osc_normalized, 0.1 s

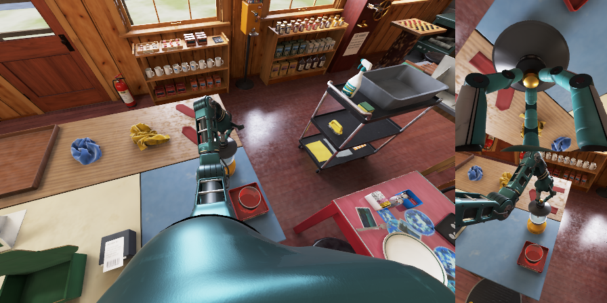R 605 -156 1082, 0 0 -100, -30 95 1, 27, tips 0 -23 151, 19 11 151, -18 11 151. Camera 99 -22 1710, 55 -18 -81, -31 -95 0

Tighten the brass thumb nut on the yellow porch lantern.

[0.000, 0.000, 0.000, -0.002, -0.005, 0.332, 0.57, 0.000, -0.006, 0.003, 0.000, 0.000, 0.000, 0.000, 0.000, 0.000]
